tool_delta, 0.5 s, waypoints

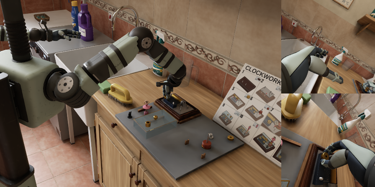R 150 691 1147, -1 100 0, -14 0 99, 18, tips 12 23 104, 20 53 105, 5 54 105, -8 34 50. L -341 490 1414, 93 15 -33, -33 0 -94, 81, tips 13 10 103, 18 -89 104, 3 -89 105, -11 -90 102. Base. Camera 761, 2 51 86, 100 -3 0

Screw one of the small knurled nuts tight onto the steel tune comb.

R501499501500500618484t503514497i499493498m499493497r500502497 L500500500500500500500 B500500500
